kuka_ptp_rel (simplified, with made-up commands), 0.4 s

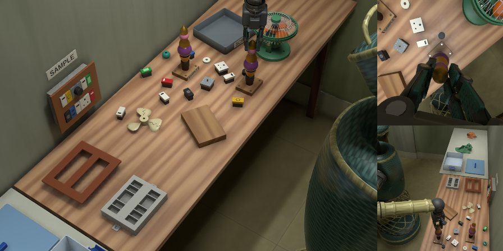R joints 148 56 28 112 114 72 94, 652 -400 209, 0 0 -100, -85 -53 0, 26. Torso joints 529. Camera -86 901 1396, 42 -53 -73, -80 -60 -3

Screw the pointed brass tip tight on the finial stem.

PTP_REL {A1 2.72, A2 -4.02, A3 -5.60, A4 -0.25, A5 3.59, A6 -4.21, A7 43.17}
GRIP(17.3)
SET_torso({t1 1.0})
